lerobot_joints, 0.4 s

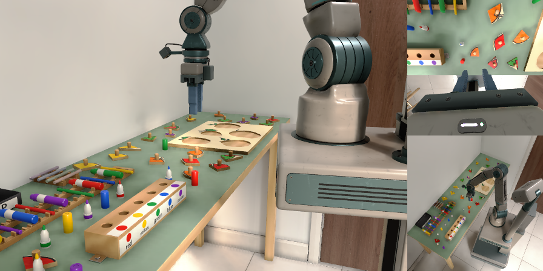R joints 58 17 41 133 -20 36 3, 388 -126 192, 0 0 -100, -9 -100 0, 34. Torso joints 534. Base. Camera 174 872 369, 18 -95 -24, -98 -19 1
{"j1.pos": 57.8, "j2.pos": 17.2, "j3.pos": 41.1, "j4.pos": 132.7, "j5.pos": -19.6, "j6.pos": 35.7, "j7.pos": 3.1, "grip.pos": 31, "t1.pos": 534.2, "forward.pos": 0.0, "left.pos": 0.0, "turn_left.pos": 0.0}

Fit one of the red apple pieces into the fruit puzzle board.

{"j1.pos": 32.9, "j2.pos": 27.3, "j3.pos": 37.3, "j4.pos": 123.7, "j5.pos": -27.6, "j6.pos": 37.2, "j7.pos": 29.7, "grip.pos": 31, "t1.pos": 534.8, "forward.pos": 0.0, "left.pos": 0.0, "turn_left.pos": 0.0}
